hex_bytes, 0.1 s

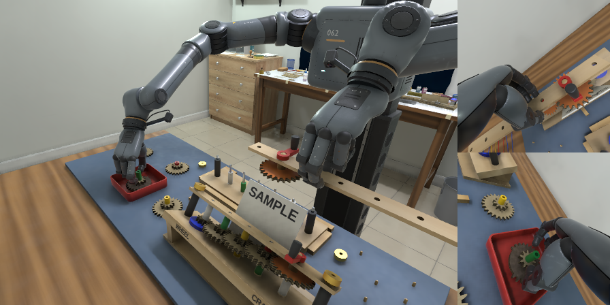R -251 418 650, 0 100 -1, -14 -1 -99, 22, tips 17 20 108, 26 72 109, 6 44 72, -13 41 63. L 149 213 362, -1 100 0, 73 0 68, 24, tips 17 -27 123, 25 -68 125, 6 -68 125, -14 -43 56. Camera 1260, 1 45 89, 100 -3 0

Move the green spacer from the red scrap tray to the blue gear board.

800800800800800800C89800800800800800800800800800800800800800800800800800800E6A800800800800800800800800800800800800
